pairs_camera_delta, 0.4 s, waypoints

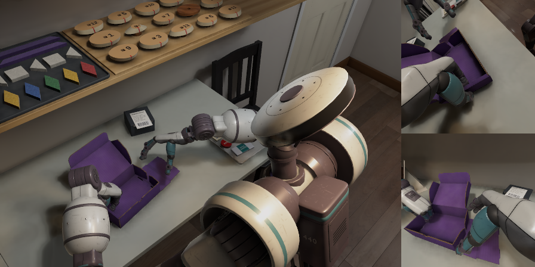R -184 121 1545, -41 90 18, -81 -45 37, 111, tips 21 -7 153, 30 122 155, 6 126 154. L -363 307 1462, -24 82 52, -56 32 -76, 0, tips 22 -43 152, 25 -70 154, 9 -57 78. Base. Camera 2087, 7 -72 -69

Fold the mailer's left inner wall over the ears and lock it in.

R: position x=-17 y=+10 z=-24 rotation rx=+7.4 ry=+6.5 rz=-1.8 grip=-18 thumb thumb_x=+0 thumb_y=+10 thumb_z=+0 index index_x=+0 index_y=-9 index_z=+0 middle middle_x=+0 middle_y=-12 middle_z=+0 | L: position x=-1 y=+3 z=+2 rotation rx=+0.3 ry=+0.2 rz=-0.2 thumb thumb_x=+1 thumb_y=-9 thumb_z=-3 index index_x=+0 index_y=+5 index_z=-1 middle middle_x=+0 middle_y=+0 middle_z=+1 | base forward=+0 left=+0 turn_left=+0.0
